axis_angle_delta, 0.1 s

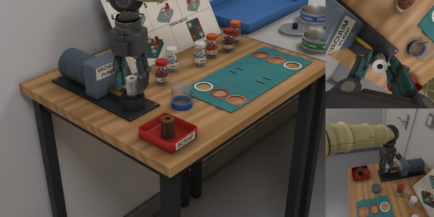R 934 50 79, 0 0 -100, -90 -44 0, 48. Camera -9 778 697, 65 -57 -51, -67 -74 -3

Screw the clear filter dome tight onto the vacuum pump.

position: 0.0 0.0 0.5; rotation: -0.34 0.87 0.36 0.1
